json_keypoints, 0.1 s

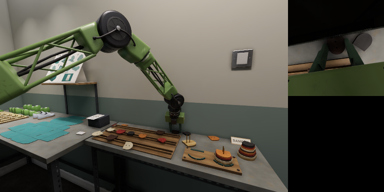R 1084 67 6, 29 18 -94, 53 -85 0, 49. Base. Camera 460 -479 357, 56 81 -14, 82 -57 -2
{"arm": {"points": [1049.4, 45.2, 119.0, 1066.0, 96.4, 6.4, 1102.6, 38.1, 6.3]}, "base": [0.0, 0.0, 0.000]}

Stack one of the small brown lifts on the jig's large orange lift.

{"arm": {"points": [1049.4, 45.1, 122.6, 1068.3, 92.8, 10.0, 1100.4, 41.7, 9.9]}, "base": [0.1, 0.0, 0.000]}
